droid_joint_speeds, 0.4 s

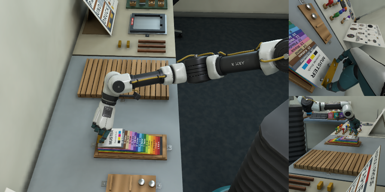R joints 20 51 62 79 -64 -89, 477 -576 907, 29 -24 -93, 60 80 -2, 47, tips 15 3 125, 16 84 126, 6 45 64, -10 42 57, -22 42 51. Torso joints 438. Base. Camera 747 57 1853, -41 -54 -74, -79 61 0

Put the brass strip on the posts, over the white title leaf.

[0.00, -0.01, -0.01, 0.00, 0.00, -0.01, 0.67, 0.000, 0.000, 0.000, 0.000, 0.000, 0.000, 0.000, 0.000, 0.000, 0.000, 0.000, 0.000, 0.000, 0.000, 0.000, 0.000, 0.000, 0.000, 0.000]
